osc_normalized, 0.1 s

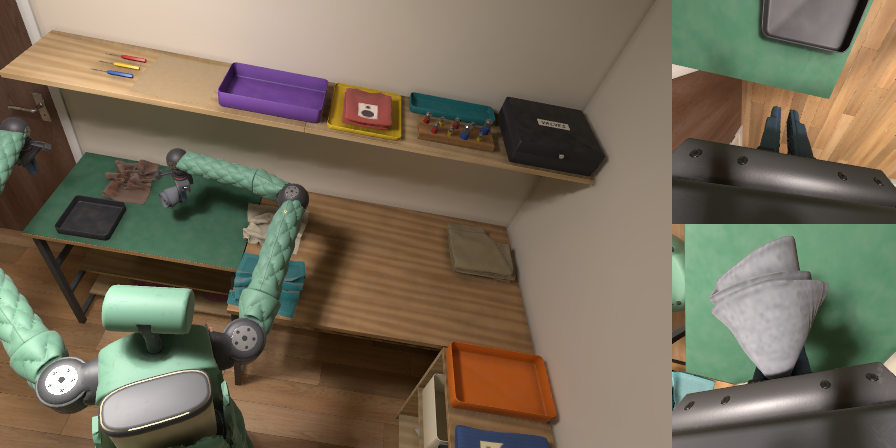R 856 -152 152, 0 0 -100, 99 13 0, 14. L 1037 389 235, 8 4 -100, -89 46 -5, 10. Base. Camera -576 -111 1547, 60 -33 -73, -34 -93 15

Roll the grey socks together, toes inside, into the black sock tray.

[0.000, 0.000, 0.000, 0.000, 0.000, 0.000, 0.82, -0.027, -0.009, -0.027, -0.057, 0.046, 0.005, 0.82, 0.000, 0.000, 0.000]
